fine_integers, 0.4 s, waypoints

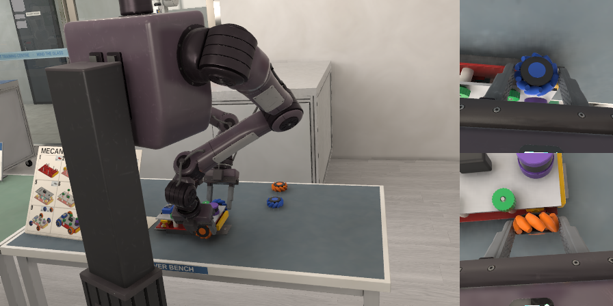R 233 54 845, 53 20 -83, 35 -94 0, 58. L 382 108 849, -50 -19 -84, 35 -94 0, 58. Base. Camera -630 -772 1482, 74 59 -32, 60 -79 -9
23327,5392,84506,-28603,-5165,-8833,5834,38183,10833,84888,28740,5206,-8379,5832,0,0,0

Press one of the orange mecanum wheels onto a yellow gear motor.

25517,6155,84398,-28540,-5023,-8984,4881,36178,10073,84626,28578,5099,-8954,4852,2,-15,-3
